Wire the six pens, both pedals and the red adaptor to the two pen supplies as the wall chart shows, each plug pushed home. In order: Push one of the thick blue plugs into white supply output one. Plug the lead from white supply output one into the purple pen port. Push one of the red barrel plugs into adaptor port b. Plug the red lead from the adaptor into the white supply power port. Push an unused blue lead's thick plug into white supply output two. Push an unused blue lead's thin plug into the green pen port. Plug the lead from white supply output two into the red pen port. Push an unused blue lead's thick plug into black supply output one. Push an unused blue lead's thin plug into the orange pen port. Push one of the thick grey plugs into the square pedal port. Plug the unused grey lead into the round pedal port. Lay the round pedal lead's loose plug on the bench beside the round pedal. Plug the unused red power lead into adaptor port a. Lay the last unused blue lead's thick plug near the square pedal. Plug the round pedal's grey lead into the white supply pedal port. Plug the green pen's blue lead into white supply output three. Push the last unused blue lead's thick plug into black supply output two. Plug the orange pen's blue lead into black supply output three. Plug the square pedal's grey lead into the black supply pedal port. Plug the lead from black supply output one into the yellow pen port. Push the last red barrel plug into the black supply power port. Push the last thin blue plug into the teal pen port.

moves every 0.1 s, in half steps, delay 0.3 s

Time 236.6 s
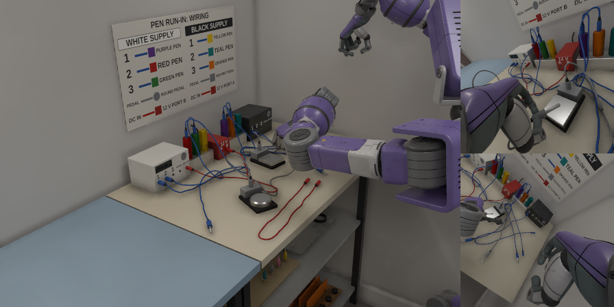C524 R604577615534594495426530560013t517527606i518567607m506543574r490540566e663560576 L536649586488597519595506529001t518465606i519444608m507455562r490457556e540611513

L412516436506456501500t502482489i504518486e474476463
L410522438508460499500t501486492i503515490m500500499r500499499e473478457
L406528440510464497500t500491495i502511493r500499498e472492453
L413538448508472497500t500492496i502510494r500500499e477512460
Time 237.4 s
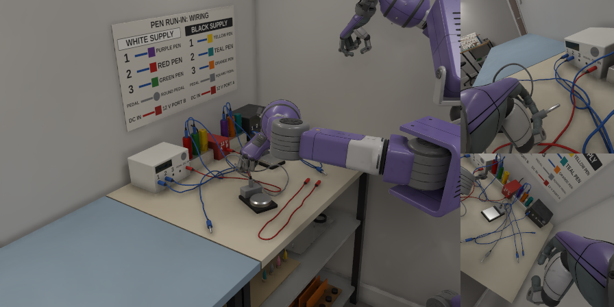C524 R604576615535594495426530560013t517527606i518567607m506543574r490540566e663560576 L501656561478596517563501578002t519466606i518444608m507455562r490456555e530604498

L489522507500500502500t502481489i499517489
L496508502t502485492i502515491
Lt501489494i502511493m500500499r500500499
Li502512493
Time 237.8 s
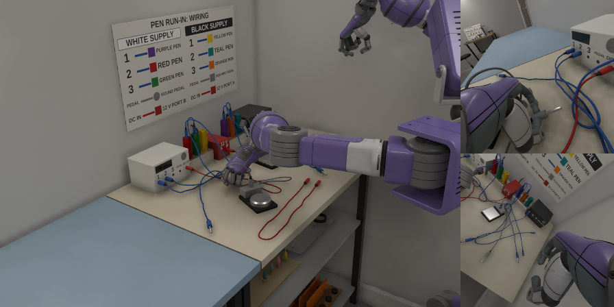C524 R604577615535594495426530560013t517527606i518567607m506543574r490540566e663560576 L493665560478596518559499580001t517466606i519444609m507455562r490456556e531608500

hold
L500502500m500500501r500500501
L500506500t502488494i496510494
L500508500
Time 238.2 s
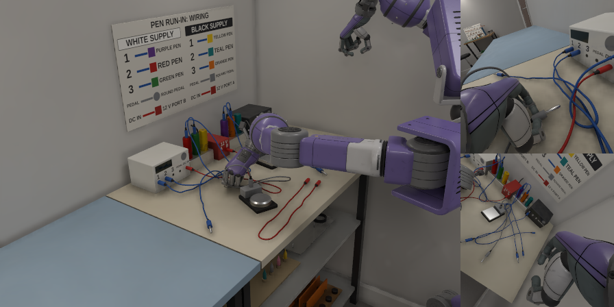C524 R604576615534594495426530560013t517527606i518567607m506543574r490540566e663560576 L493665560478596518559499581002t517466607i523444609m507455562r490456555e531608500

L500508500
L500510500t503487493
L500500500t504485492i495511493
Lt504484491i495512493
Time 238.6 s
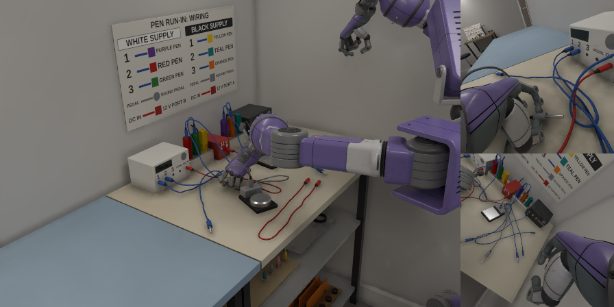C524 R604576615534594495426530560013t517527606i518567607m506543574r490540566e663560576 L493666560478596518559499581000t516466607i527446608m507455563r490456556e531608500

Li497514491
hold
hold
hold
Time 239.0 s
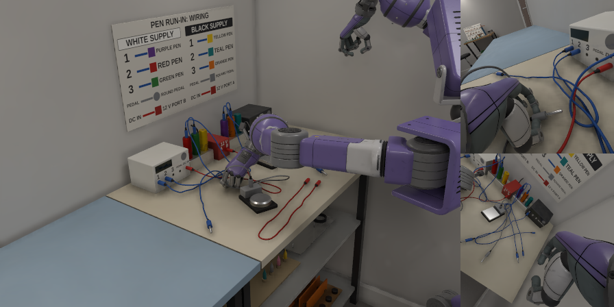C524 R604576615535594495426530560013t517527606i518567607m506543574r490540566e663560576 L493666560478596518559499581001t516466607i518444609m507455563r490456556e531608500

Lt502486492i502514491
Lt502488494i502511493m500500501r500501501
Lt501497497i500501496m500501505r500502504
Lt500505500i497491498m500501508r500502506
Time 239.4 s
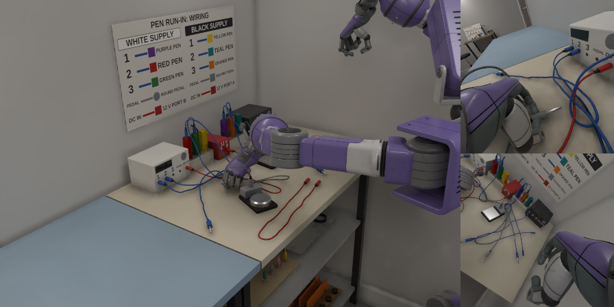C524 R604576615534594495426530560013t517527606i518567607m506543574r490540566e663560576 L493666560478596518559499581001t517466607i519444609m507455563r490456556e531608500

Lt500507499i496488499m500500507r500503507
Lt500509500i498489500m500500506r500501507
Lt500505501i499495501m500501504
Lt500502501r500500502
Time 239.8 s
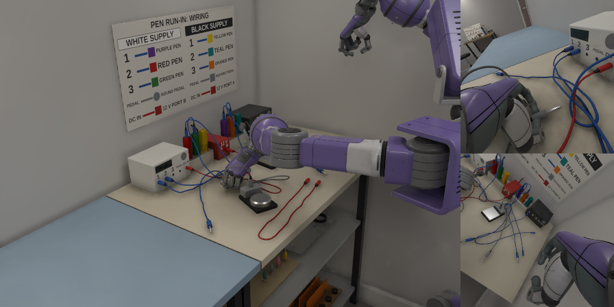C524 R604576615535594495426530560013t517527606i518567607m506543574r490540566e663560576 L493666560478596518559499581005t517468606i519439607m507456569r490459561e531609500

hold
hold
L500486500t500503500i500497500
L500470500t498509501i499492499
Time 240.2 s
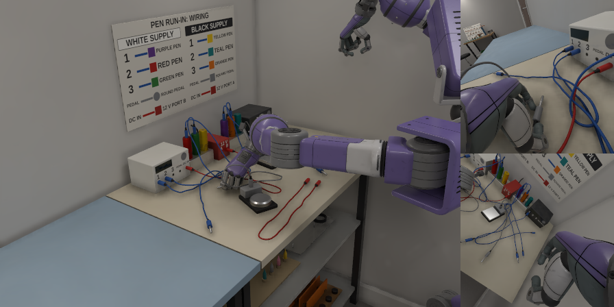C524 R604576615534594495426530560013t517527606i518567607m506543574r490540566e663560576 L493666560478596518559499581015t517474607i517431608m507457574r490460566e531609500

L500450500500504500500t497513506i498487506
L500438502500512498500t497515512i498484514
L507424511498528496500t499513515i499487516
L518426520493542495500t502508511
L540448530494550497500t502503505i501498504e496462484
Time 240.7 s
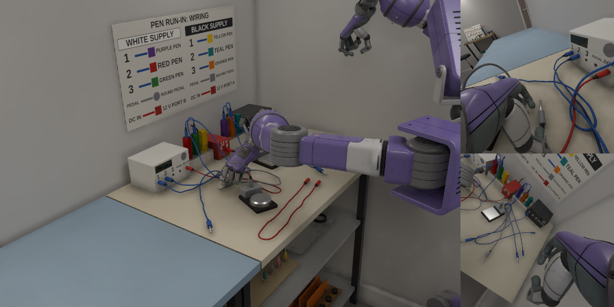C524 R604576615535594495426530560013t517527606i518567607m506543574r490540566e663560576 L493659560478596518561499579031t515485611i515421612m507457574r490460566e530604498

L560480533494552497500
L573496520494554497500t501501500
L577504501491556495500
L573502485494554497500t499502500
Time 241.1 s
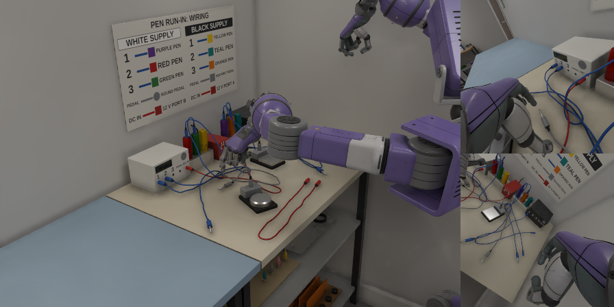C524 R604576615535594496426530560013t517527606i518567607m506543574r490540566e664559576 L499646565486597520582500558047t516495624i515410625m507457574r490460566e529597495

L574502479494554497500
L572502476492554499500e487490457
L571502474492554499500
L575504471492554499500
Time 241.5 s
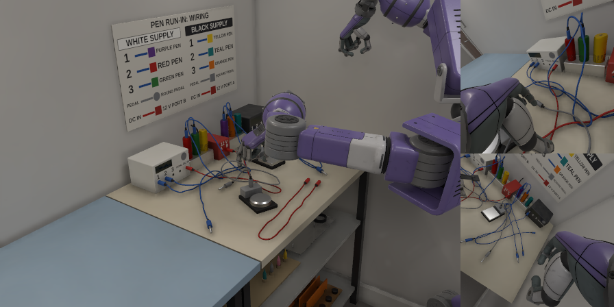C524 R604577615535594495426530560013t517527606i518567607m506543574r490540566e664559576 L515647565496598518598500522048t516497624i515410626m507457574r490460566e526597487

L577504469492554499500
L583508468492554501500
L583512468492550501500
L571524472494542501500
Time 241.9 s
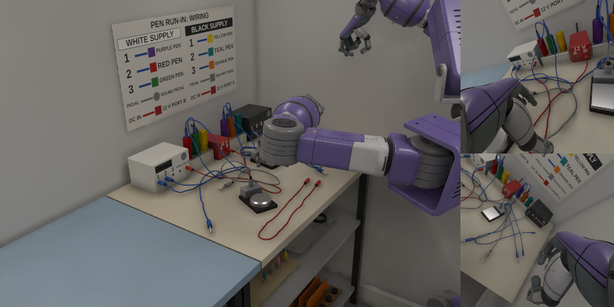C524 R604576615534594495426530560013t517527606i518567607m506543574r490540566e664559576 L530647559502599513599501483049t516497624i515410626m507457574r490460566e524597478

L548534482496530500500e499506494
L528540495
L513536505498506500500
L505524505
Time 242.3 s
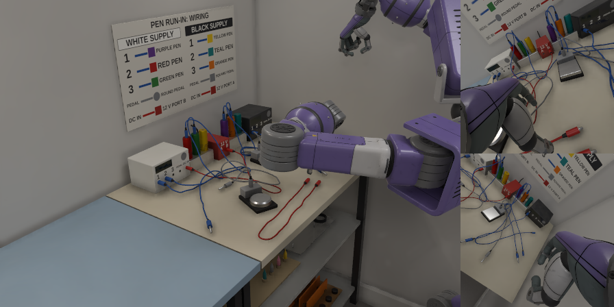C524 R604576615534594495426530560013t517527606i518567607m506543574r490540566e664560576 L546651553503600508588501452049t516497624i515410626m507457574r490460566e523598475

L500510502
hold
hold
L500496516509500507500
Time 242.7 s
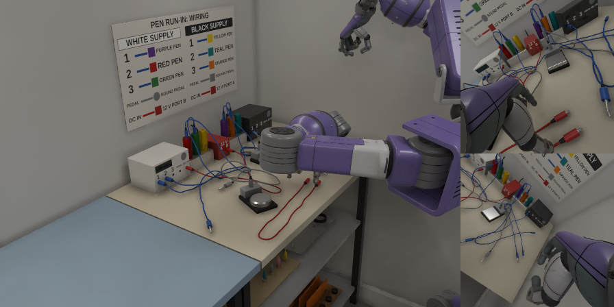C524 R604576615534594495426530560013t517527606i518567607m506543574r490540566e663560576 L549657553503600506585500448049t516497624i515410626m507457574r490460566e523600477

L502492530518500516500
L504492536523500522500
L504496532522500520500
L503506528518500514500
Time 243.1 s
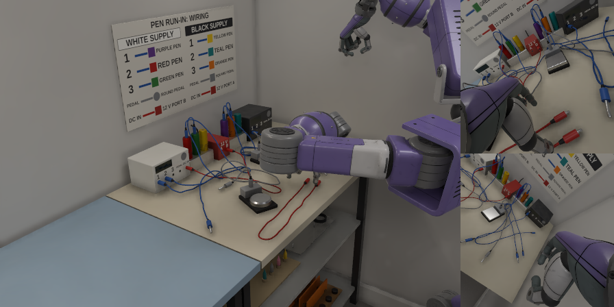C524 R604576615535594495426530560013t517527606i518567607m506543574r490540566e663560576 L548656555500599510585505448049t516497624i515410626m507457574r490460566e524600479

L500514520509500507500
L499518512504500504500
L499518506e501504506
L489512507e500496502
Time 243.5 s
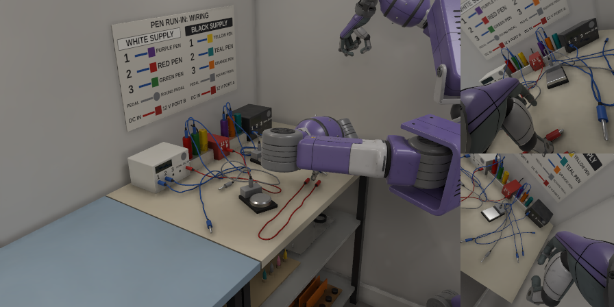C524 R604576615535594495426530560013t517527606i518567607m506543574r490540566e663560576 L549657562488597523584522450049t516497624i515410626m507457574r490460566e525603484

L477504513e497496494
L470500518
L472498515
L485486510
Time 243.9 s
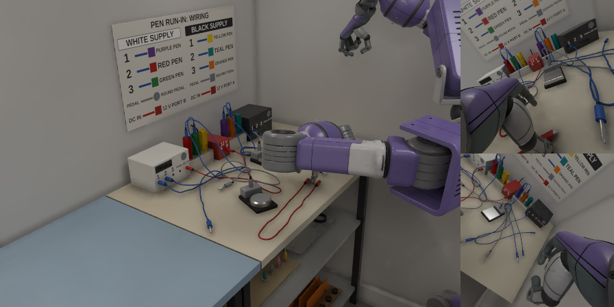C524 R604577615534594495426530560013t517527606i518567607m506543574r490540566e663560576 L547659564487596524583524450049t516497624i515410626m507457574r490460566e525603484

L496474502
L502478498
hold
hold
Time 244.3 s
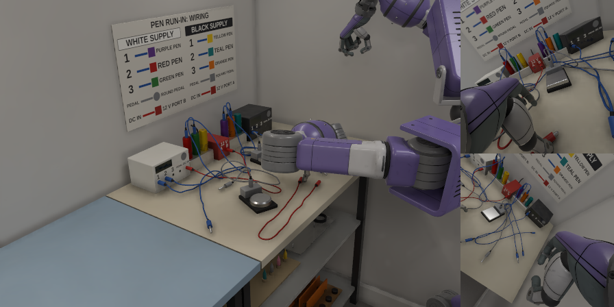C524 R604576615534594495426530560013t517527606i518567607m506543574r490540566e663560576 L543658567488596524583524450049t516497624i515410626m507457574r490460566e525602483

hold
L501502494498500498500t499499499i499502497
L503502488493500495500t500494494i500507489
L502500484491500493500t501489486i501511482
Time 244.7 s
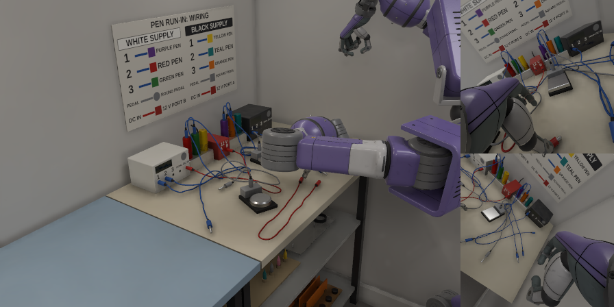C524 R604576615535594495426530560013t517527606i518567607m506543574r490540566e663560576 L543656567488596524583524450049t516497624i515410626m507457574r490460566e525602483

L502500484491500493500t501489484i501510486
L502502484491498493500t500490488i501510493
L502502484491498491500t500489495i501510499
L502502484491500491500t501490498i501505499
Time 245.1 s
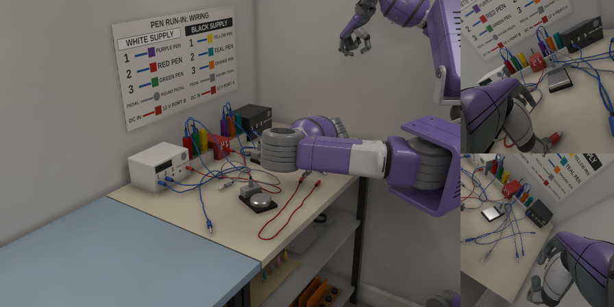C524 R604576615535594495426530560013t517527606i518567607m506543574r490540566e663560576 L543656564491598520584518449034t516488615i516421611m507457574r490460566e524601481

L502502484491500491500t501491500i501505500
L502502484491500491500t500502499i500503499
L500502484491500491500t500498498i501509497m500500498r500500498e499488488
L500502484491500493500t500503500i500502500m499500500r500499500e499488490
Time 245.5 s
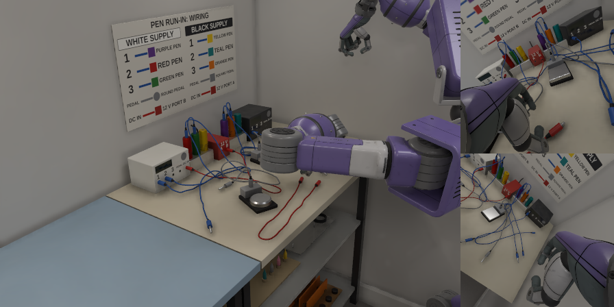C524 R604576615534594495426530560013t517527606i518567607m506543574r490540566e663560576 L544656560497599514585510449017t517475607i517430608m507457574r490460566e524601479

L502502486493500495500t501498500r500500501
L503502490496500496500t500499500i500501501m500500501r500500501
Lt501491497i502509496m500500498r500500498
Lt500499500i500500501m500500501r500500499
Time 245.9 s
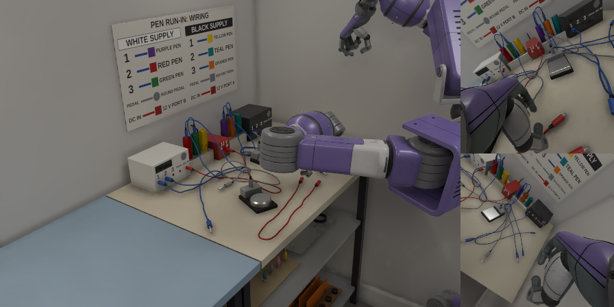C524 R604576615534594496426530560013t517527606i518567607m506543574r490540566e663560576 L545657556502600508586502448013t517475606i518436607m506457573r490460565e523599477

Lt500500501i499496501r500500501
L500502502500498500500r500500501
L510516515500488500500
L519530528500478500500
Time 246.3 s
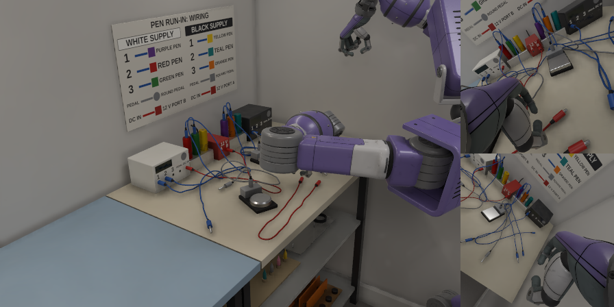C524 R604576615534594495426530560013t517527606i518567607m506543574r490540566e663560576 L545657556504600507586500448007t518470605i518439607m506457573r490460565e523599476

L517534528500478500500
L512532521500482500500
L507526511500488500500
L503522506
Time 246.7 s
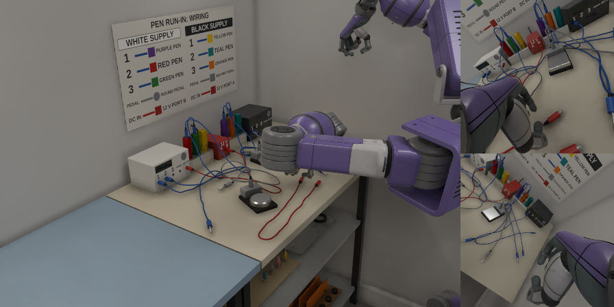C524 R604576615535594495426530560013t517527606i518567607m506543574r490540566e663560576 L547661559503600507590500457011t517472606i517434608m506457575r490460566e525602485

L500518504
L502514502
hold
L500504500
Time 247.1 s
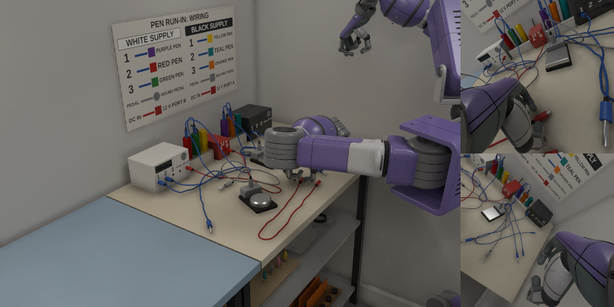C524 R604576615535594495426530560013t517527606i518567607m506543574r490540566e663560576 L548666561503600507593500464011t517472606i517434608m506457575r490460566e527605489

hold
Lt500500501i500500501
Lt500498501i500502501
Lt500495501i500504501
L500502500i500505500
Li500505500
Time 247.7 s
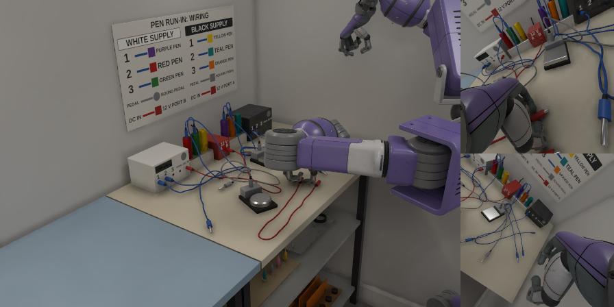C524 R604576615534594495426530560013t517527606i518567607m506543574r490540566e663560576 L549667562503600507593500464011t517472606i518435607m506457575r490460566e527605489

Li500505500
Lt500499500i500505500
Lt500498500i500505500
L500502498i500501500
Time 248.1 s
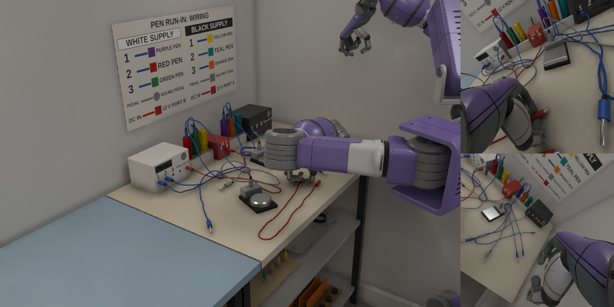C524 R604576615534594495426530560013t517527606i518567607m506543574r490540566e663560576 L549667562503600507593500464003t517467607i518440608m506457574r490460566e527605489

L500502498t501494496i501507496m500500498r500500499
Lt502486491i503514491m500500497r500500497
Lt503481487i504519486m500500497
Lt503482489i504517488m500500497r500500497
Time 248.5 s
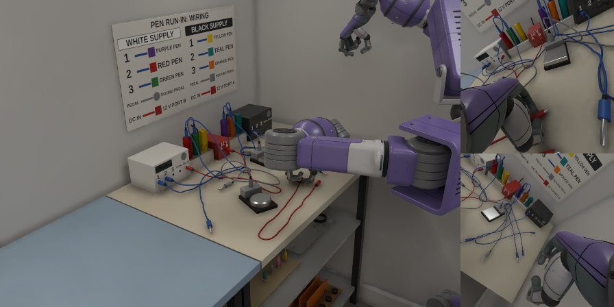C524 R604576615534594495426530560013t517527606i518567607m506543574r490540566e663560576 L549667562503600507593500464001t517465606i518442608m506457574r490460566e527605489

Lt503481489i504519487m500500497r500500497
Lm500500497
Lm500500497r500500497
L500498500m500500497
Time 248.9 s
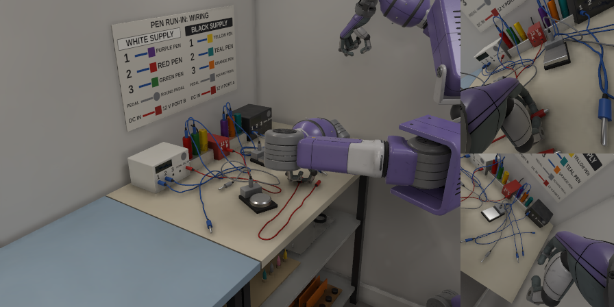C524 R604576615534594495426530560013t517527606i518567607m506543574r490540566e663560576 L549667562503600507593500464000t518463604i519444607m506457570r490460562e527605489

L500492500m500500497r500499497
L500482500
L500472500m500499498r500499498
L500464500
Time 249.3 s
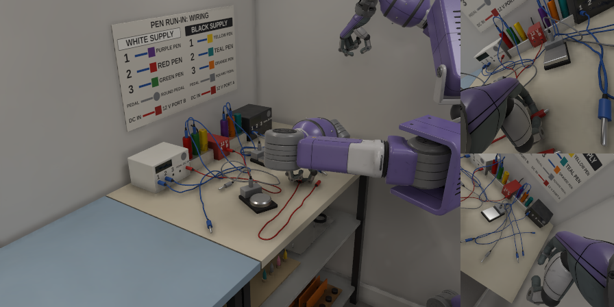C524 R604576615535594495426530560013t517527606i518567607m506543574r490540566e663560576 L549667562503600507593500464000t518463605i519444607m506457566r490459559e527605489

L500454500
L500448500m500499498r500499499
L500464502
hold
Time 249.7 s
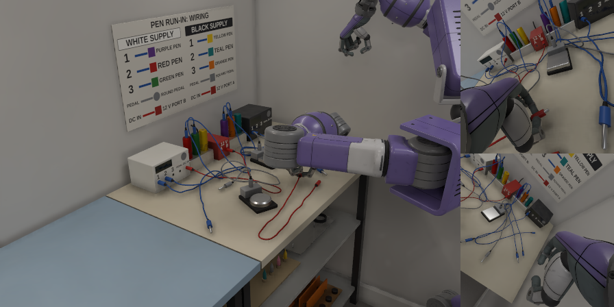C524 R604576615535594495426530560013t517527606i518567607m506543574r490540566e663560576 L549659561503600507593500464000t518463605i519444607m506456564r490458557e526602488

hold
L500500500
B501500500
B507503500
B520508499
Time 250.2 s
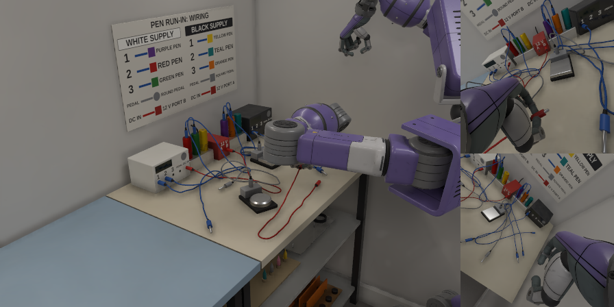C524 R604576615535594495426530560013t517527606i518567607m506543574r490540566e663560576 L549655562503600507593500464000t518463605i519444607m506455562r490457556e526600488

B534514498
B547519498
B554522498
B556523497
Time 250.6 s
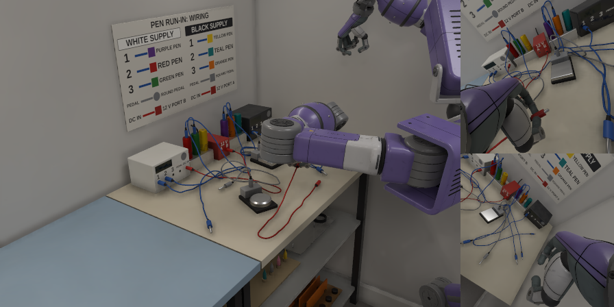C524 R599576619534594496426530560013t517527606i518567607m506543574r490540566e657560581 L543654566502600507593501463000t518463605i519444607m506455562r490457556e520600493

B554523497
B548520498
B537516499
B524510499
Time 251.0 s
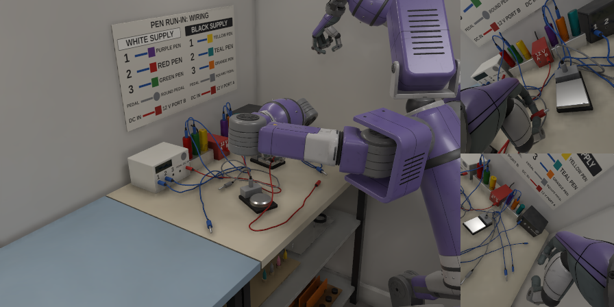C524 R579576634534594495426530561013t517527606i518567607m506543574r490540566e638560595 L523655581503600507593500463000t518463605i519444607m506455562r490457556e500600508

hold
hold
Lt502482490i504520486
hold
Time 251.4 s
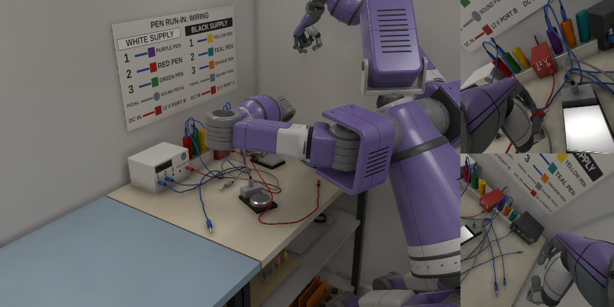C524 R569577642535594495427531561013t517527606i518567607m506543574r490540566e628560602 L513655589503600507593500462000t518463605i519444607m506455562r490457556e490600515

hold
hold
hold
L498496502500498500500
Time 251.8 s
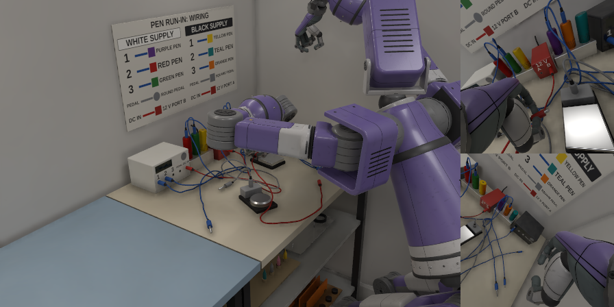C524 R570577641534594495427530561013t517527606i518567607m506543574r490540566e629560601 L514655588503600507593500462000t517464605i519444608m506455562r490457556e491600515

L484484514500484496500
L471470526497468490500
L471470530497458488500
L477480527496454486500i504520484
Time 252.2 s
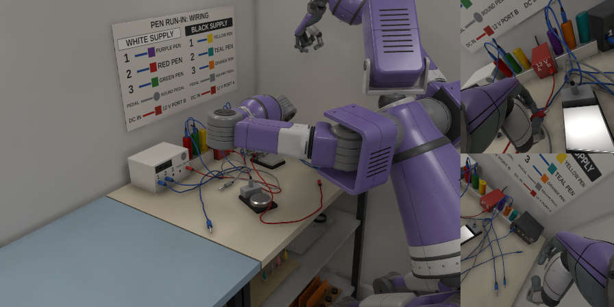C524 R570576641534594495427530561013t517527606i518567607m506543574r490540566e629560601 L513653589503600507594499467000t517464605i519444608m506455562r490457556e491599516

L481498524498454486500
L480510522501454488500e516502532
L484516520501454488500
L486520516503452488500
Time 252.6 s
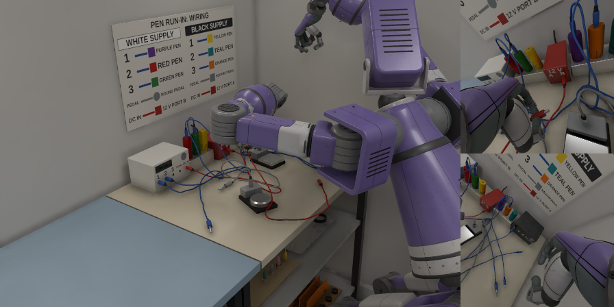C524 R570576641534594495427530561013t517527606i518567607m506543574r490540566e629560601 L508649595511599507599489498000t517464605i519444608m506455562r490457556e494599523

L487524514503454488500
L485524512505454487500
L484522514507452489500
L484520514507454489500
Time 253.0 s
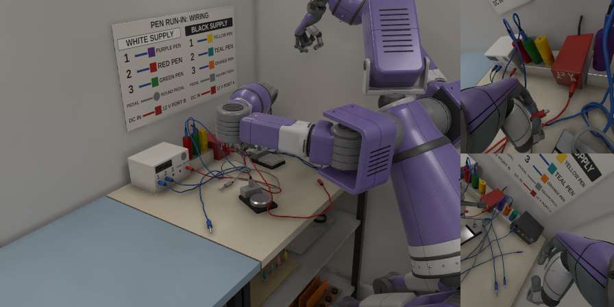C524 R570576641534594495427530561013t517527606i518567607m506543574r490540566e629560601 L505653599517598513593480530000t517464605i519444608m506455562r490457556e497601529

L482522516509454489500
L480520516509454489500e507512511
L474520519509454491500e510510513
L471516524509458493500e512510517
